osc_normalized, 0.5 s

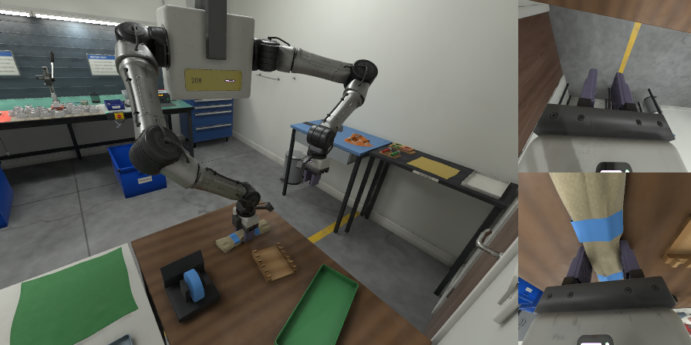R 356 20 15, 0 0 -100, 99 17 0, 45. L 379 280 209, 0 0 -100, -99 -14 0, 25. Base. Camera 938 -286 644, -75 45 -48, 47 88 8

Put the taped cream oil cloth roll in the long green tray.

[0.004, 0.001, 0.163, 0.000, 0.000, 0.000, 0.21, 0.000, 0.000, 0.000, 0.000, 0.000, 0.000, 0.47, 0.000, 0.000, 0.000]
